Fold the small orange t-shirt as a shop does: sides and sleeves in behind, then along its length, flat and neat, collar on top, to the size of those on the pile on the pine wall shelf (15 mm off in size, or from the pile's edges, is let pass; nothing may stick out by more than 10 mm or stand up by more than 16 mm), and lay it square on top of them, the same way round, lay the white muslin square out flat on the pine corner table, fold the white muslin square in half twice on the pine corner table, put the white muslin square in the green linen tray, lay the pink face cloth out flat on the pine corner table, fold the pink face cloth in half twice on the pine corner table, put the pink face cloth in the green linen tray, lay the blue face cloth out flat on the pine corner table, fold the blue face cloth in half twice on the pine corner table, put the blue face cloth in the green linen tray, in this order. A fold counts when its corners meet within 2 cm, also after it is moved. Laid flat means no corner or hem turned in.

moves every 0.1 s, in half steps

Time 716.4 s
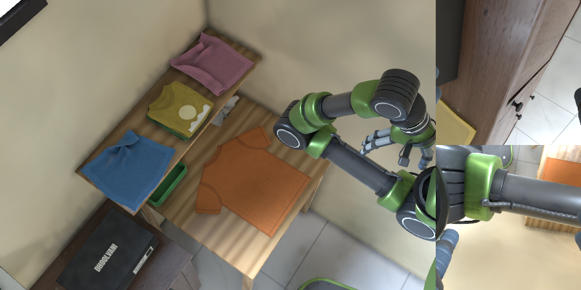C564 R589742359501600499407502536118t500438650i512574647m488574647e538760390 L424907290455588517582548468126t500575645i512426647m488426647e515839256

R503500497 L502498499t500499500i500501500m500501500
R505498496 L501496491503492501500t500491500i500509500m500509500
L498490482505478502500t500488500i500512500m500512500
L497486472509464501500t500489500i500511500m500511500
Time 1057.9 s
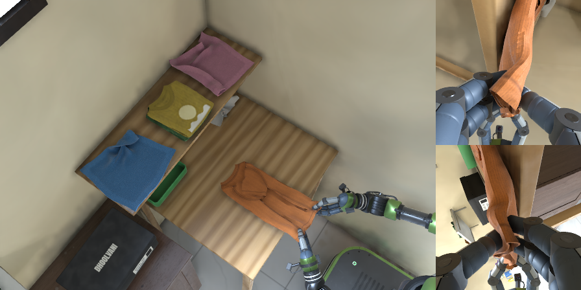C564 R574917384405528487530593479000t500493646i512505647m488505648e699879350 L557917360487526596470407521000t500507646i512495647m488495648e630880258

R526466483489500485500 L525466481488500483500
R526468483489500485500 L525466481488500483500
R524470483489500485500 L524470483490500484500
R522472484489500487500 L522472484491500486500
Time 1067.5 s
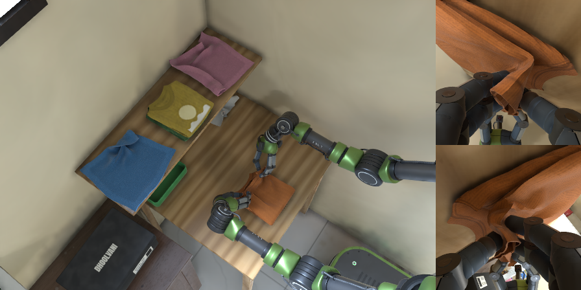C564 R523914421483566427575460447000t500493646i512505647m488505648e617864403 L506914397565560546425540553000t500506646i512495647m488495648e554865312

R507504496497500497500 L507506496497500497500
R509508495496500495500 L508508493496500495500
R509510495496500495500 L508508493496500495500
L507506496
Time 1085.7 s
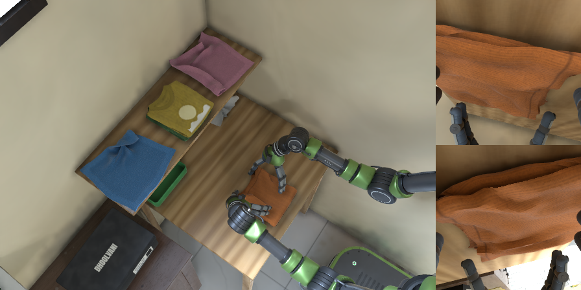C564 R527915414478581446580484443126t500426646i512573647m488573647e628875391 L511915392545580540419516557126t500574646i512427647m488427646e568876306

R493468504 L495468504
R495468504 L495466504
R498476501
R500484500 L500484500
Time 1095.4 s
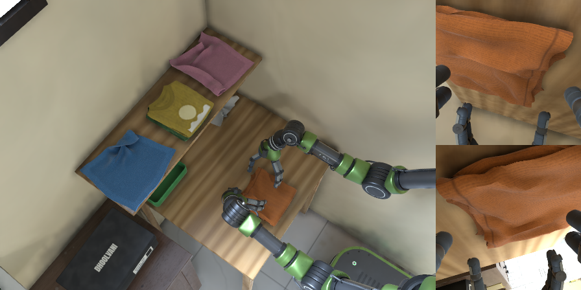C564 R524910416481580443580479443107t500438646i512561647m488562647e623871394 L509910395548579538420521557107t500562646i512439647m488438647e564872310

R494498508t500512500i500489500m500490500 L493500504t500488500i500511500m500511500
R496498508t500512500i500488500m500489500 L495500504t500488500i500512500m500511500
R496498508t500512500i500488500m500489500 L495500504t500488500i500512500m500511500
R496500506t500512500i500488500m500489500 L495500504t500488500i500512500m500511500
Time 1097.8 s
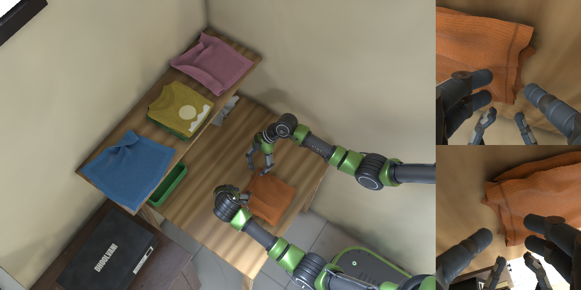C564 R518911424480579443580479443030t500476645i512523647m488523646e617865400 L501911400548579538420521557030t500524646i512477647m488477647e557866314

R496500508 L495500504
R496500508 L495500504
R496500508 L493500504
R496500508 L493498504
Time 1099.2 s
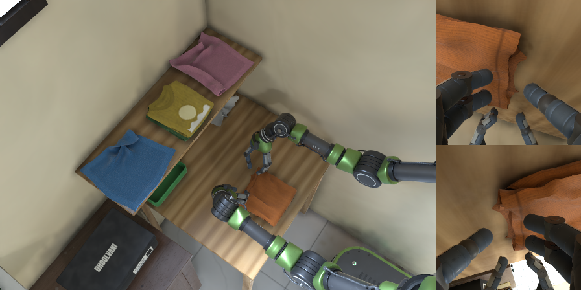C564 R516915426480579443580479443030t500476645i512523647m488523646e615863401 L500915401548579538420521557030t500524646i512477647m488477647e555864316

R504526499 L505526496
R503526497500500500500 L505526496
R503526497 L504526499
L504518499
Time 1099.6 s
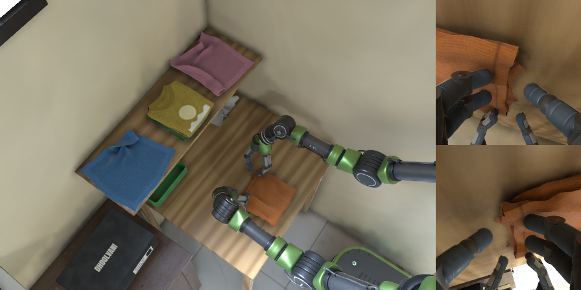C564 R516919426480579442580479443030t500476645i512523647m488523646e615863402 L500919400548579538420521557030t500524646i512477647m488477647e556865316

R502510499 L504510499
hold
hold
hold
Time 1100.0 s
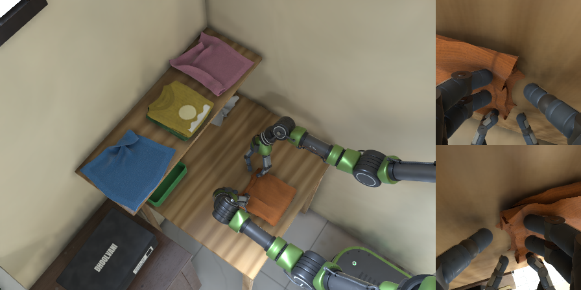C564 R516921426480579442580479443030t500476645i512523647m488523646e615863402 L500921400548579538420521557030t500524646i512477647m488477647e556865316

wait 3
R503498497t500505500i500495500m500496500 L503498497t500495500i500505500m500506500
R505498496 L505496496
R508496493t500505500i500495500 L506496494t500495500i500505500m500506500
R508496493t500505500i500495500m500496500 L507496496t500495500i500505500m500506500
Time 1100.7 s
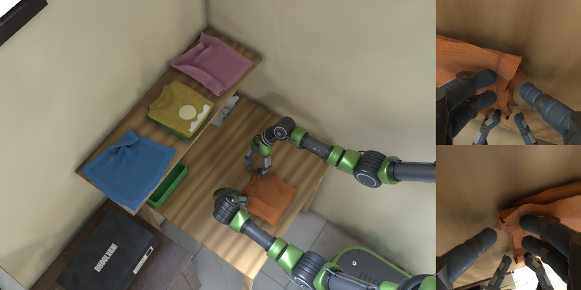C564 R517921426480579442580479443021t500481645i512519647m488520646e615863401 L501920400548579538420521557020t500519646i512481647m488482647e556865315

R508496493t500505500i500495500m500496500 L509496495t500495500i500505500m500506500
R509496495t500505500i500495500 L509496495t500495500i500505500m500506500
R509496495t500505500i500495500m500496500 L509498495t500495500i500506500m500506500
R509498495t500505500i500495500m500496501 L508496493t500495500i500506500m500506500
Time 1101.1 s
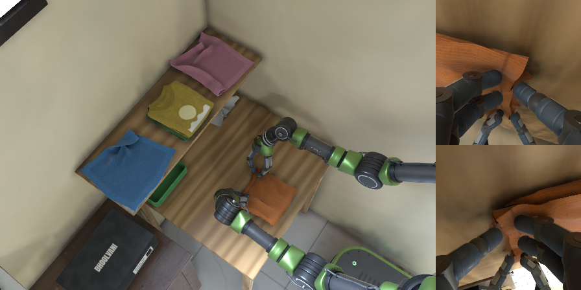C564 R518920425480579442580479443011t500487645i512513647m488515646e616864401 L502920399548579538420521557008t500513646i512486647m488489647e557866315

R508498493t500505500i500495500 L508496493t500495500i500506500m500506500
R508496493t500505500i500495500m500496500 L508496493t500495500i500506500m500506500
R508496493t500505500i500494500m500494500 L509498495t500495500i500506500m500506500
Rt500505500i500494500m500494500 L507498496t500495500i500506500m500506500
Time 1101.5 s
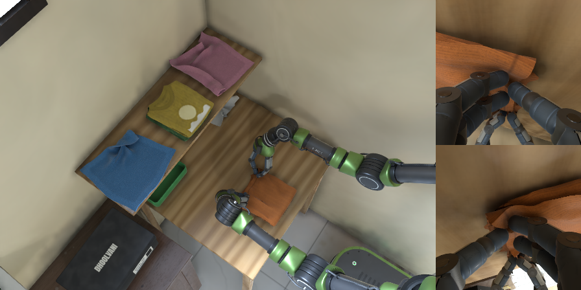C564 R519920424480579442580479443002t500492645i512509647m488512647e617866400 L503920399548579538420521557000t500508646i512492647m488495647e558867314

R505498496t500505500i500494500m500495500 L505498496t500495500i500506500m500505500
Rt500505500i500494500m500494500 Lt500494499i500507499m500504499
Rt500505500i500493499m500494500 Lt500488494i500510495m500511495
Rt500505499m500494499 Lt500476485i500519489m500521488
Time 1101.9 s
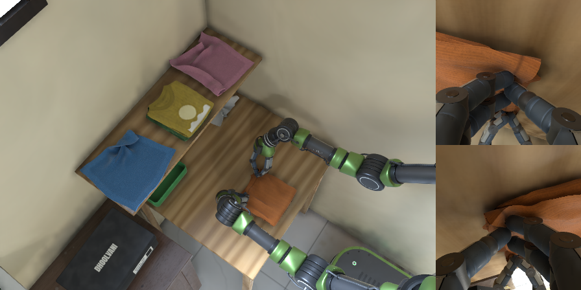C564 R519920424480579442580479443000t500494647i512506649m488505647e618866400 L503920398548579538420521557000t500504645i512497647m488498647e559868313

Rt500508496i500491496m500495498 Lt500469478i500526484m500527483
Rt500521489i500481491m500486493
Rt500530480i500472484m500478487 Lt500474481i500523486m500523485
Rt500532477i500470482m500476485 Lt500479485i500519489m500518489
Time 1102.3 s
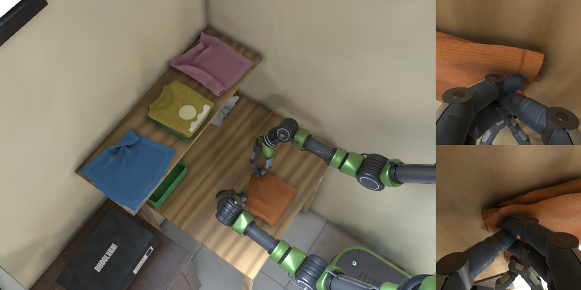C564 R519920424480579442580479443000t500501644i512501647m488502646e618866400 L503920398548579538420521557000t500493639i512506642m488508641e559868313

Lt500483488i500514491
Rt500524482i500478486m500479488 Li500514491
Rt500519486i500484489m500484490
Rt500517488i500486491m500486492
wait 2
Rt500517487
hold
R502496499 L504496499
R504488499499500503500 L503488497502500499500
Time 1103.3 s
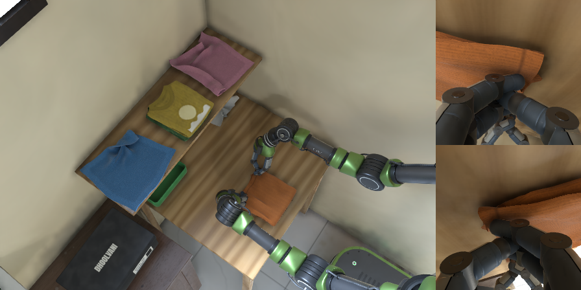C564 R519920424480579442580479443000t500509639i512492642m488495642e618866400 L503920398548579538420521557000t500493639i512506642m488508642e559868313

R507478496497500503500 L505478496506498498500
R509472495495502504500 L506472494508498497500
R511468494493502504500 L510468492508498497500
R512464492496502506500 L512466492
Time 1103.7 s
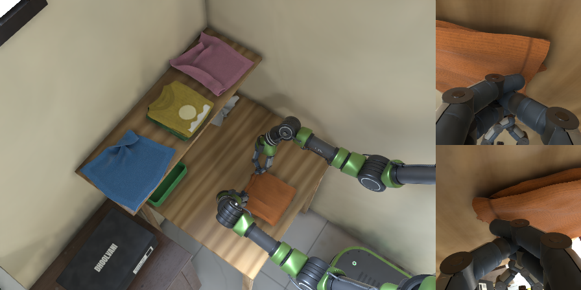C564 R520916423477577440580479443000t500509639i512492642m488495642e619867399 L504916398549577541420520557000t500493639i512506642m488508642e560869312

R514462491 L513464489504500499500
R517462488499500504500t500486506i500512505m500509504 L517462488504500501500
R519462487501500504500m500510505 L518462485t500512506i500490505m500488505
R520462485501500504500i500511505 L521462487503500503500
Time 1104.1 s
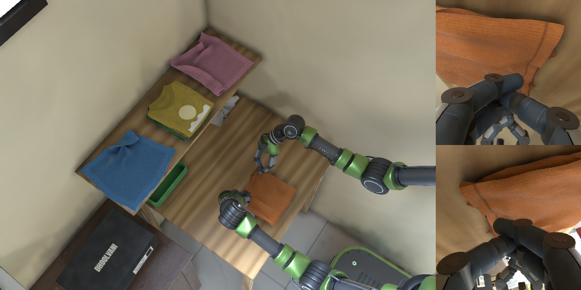C564 R523910422475576440580481443000t500505641i512495643m488496643e622870398 L506910396548576543420519557000t500495641i512504643m488506643e562871310

R522462484503500503500 L522462484503500503500t500512505i500490505
R524466483504500505500t500489504i500509504 L524464483504500505500i500491504m500491504
R524466483504500507500i500510504 L526466483504500505500m500491504
R527468480504500507500m500509505 L526468483504500507500m500490504
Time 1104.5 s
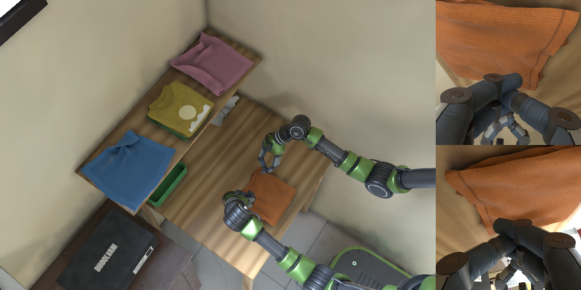C564 R526905420473577442580485442000t500505640i512495643m488496643e626873395 L510905394546577544419515557000t500496641i512504643m488505643e566874307

R527468480504500507500t500489504i500510505 L528470482504500507500i500490504
R529470480504498507500m500510505 L529470480506500506500t500511504
R527470480504498507500i500511505 L529470480506500506500i500490505m500489505
R527472480505500509500t500489503m500511505 L529470480507500508500t500511503
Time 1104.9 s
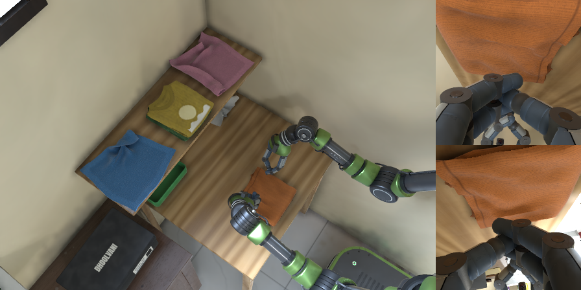C564 R530900417470577444581489442000t500504640i512494643m488495643e631876392 L514900391543577547419511557000t500496640i512505643m488505643e570877304

R525472481505500509500 L525472481m500489505
R520480485 L520480485504502505500i500489505
Rt500491503 Lt500510503
Ri500512506m500511506 Lt500509503
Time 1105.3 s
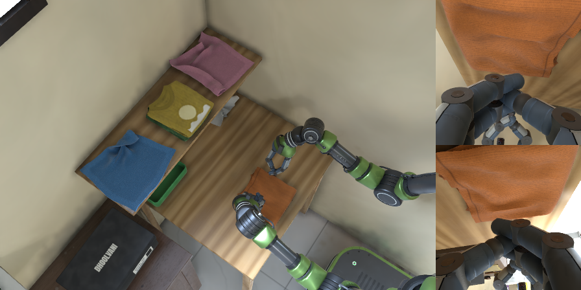C564 R533897415468578446581493442000t500503639i512493642m488494642e634878389 L517897389541578548419507558000t500497640i512506642m488506642e573879301

Rt500491503
Ri500512506 Lt500509503m500488506
Rm500512506 L502498499t500509503
Rt500491502 Lt500509502
Li500488506
Lt500509502i500488506m500488506
B501500500
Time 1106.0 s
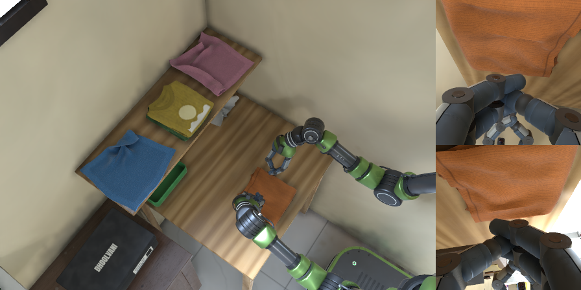C564 R533897415468577445581493442000t500501639i512491642m488492642e634878389 L517897389541577548419507558000t500499639i512507642m488508642e573879301

Rt500492502 Lm500487506 B508500500
Lt500509502 B520500500
Rt500491502 B531501500
B534501500
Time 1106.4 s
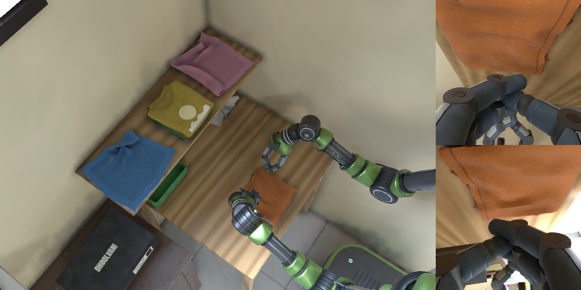C564 R527897418468577446581493442000t500501638i512491642m488492641e628878394 L511897393541577548419507558000t500500638i512508641m488509641e567879306

Rt500491502 B528501499
B516500500
hold
hold
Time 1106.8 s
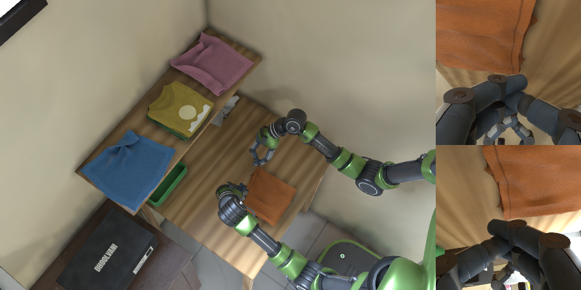C564 R519898424468577445581492442000t500500638i512490641m488491641e622878398 L503898398542577548419508558000t500500638i512508641m488509641e561879310

hold
hold
Lt500509502
hold
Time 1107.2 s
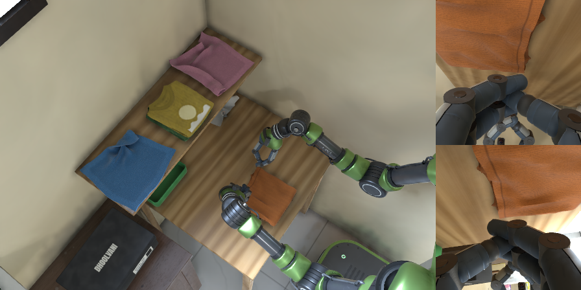C564 R521897423468577446581493442000t500500638i512490641m488491641e622878398 L504897397541577548419507558000t500500638i512509641m488509641e561879310

R502498499 Lm500485507
hold
hold
hold
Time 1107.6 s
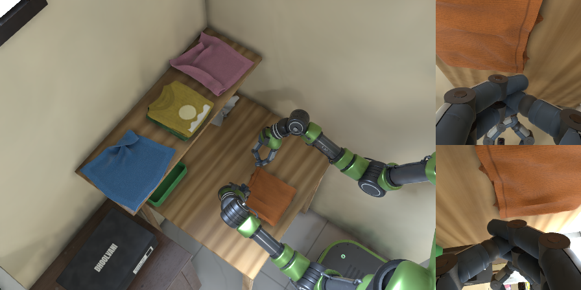C564 R521897423468577446581493442000t500500637i512490641m488491641e622878398 L504897397541577548419507558000t500501637i512509641m488510641e561879310

hold
hold
hold
R499506503496500493500 L496506499496500493500
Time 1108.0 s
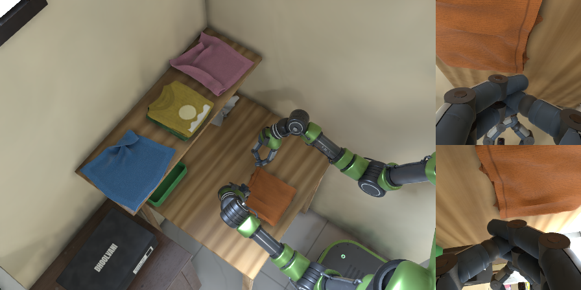C564 R520897423468577445581493442000t500500637i512490641m488491641e622878398 L504897397541577548419507558000t500501637i512509641m488510641e561879310

R496516508491500486500t500489503i500518508m500518508 L489516499490500489500t500511503i500482508m500481508
R494524513487500481500t500480504i500523508m500524508 L483524499485500482500t500520504i500475508m500475508
R493528515487500479500t500472504i500529508m500530508 L481530500485500480500t500528504i500470508m500471508
R492526513486500477500t500470504i500536509m500536509 L481528500485500480500t500529505i500463509m500464509
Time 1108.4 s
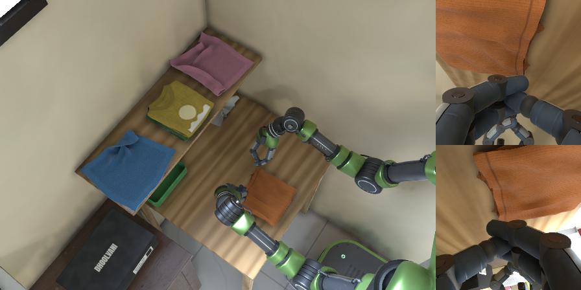C564 R519901425474577441580483443000t500498636i512489639m488490639e618875401 L502901397547577543420517557000t500502636i512509638m488510638e557876313

R492526513486500477500i500536510 L481528500483500480500
R492526513486500477500t500476504i500535511m500533510 L481528500483500480500t500517504i500477505
R492526513486500477500t500492502i500514502m500512501 L481528500483500480500t500504502m500491501
R492528513486500477500t500500502i500505499m500503499 L481528500482500479500t500499502i500499499m500498499
